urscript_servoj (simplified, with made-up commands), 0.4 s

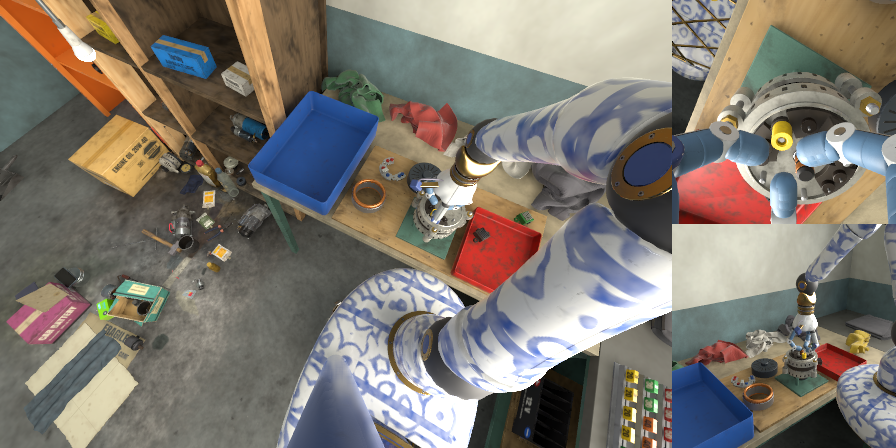R joints -11 13 6 128 -2 39 18, 390 92 172, 0 0 -100, 100 -1 0, 21, tips 0 -19 131, 16 9 131, -16 9 131. Torso joints 570. Base. Camera -8 180 771, 35 19 -92, 48 -88 0
servoj([-0.1859, 0.2216, 0.0973, 2.2339, -0.0398, 0.6887, 0.3212])
rq_move(217)
set_thumb([0.000, -0.019, 0.131])
set_index([0.016, 0.009, 0.131])
set_middle([-0.016, 0.009, 0.131])
set_torso([0.570])
set_base([0.000, 0.000, 0.0000])

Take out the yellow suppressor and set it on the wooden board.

servoj([-0.1829, 0.2369, 0.0979, 2.2402, -0.0352, 0.6686, 0.3158])
rq_move(210)
set_thumb([0.000, -0.021, 0.132])
set_index([0.018, 0.010, 0.133])
set_middle([-0.018, 0.010, 0.133])
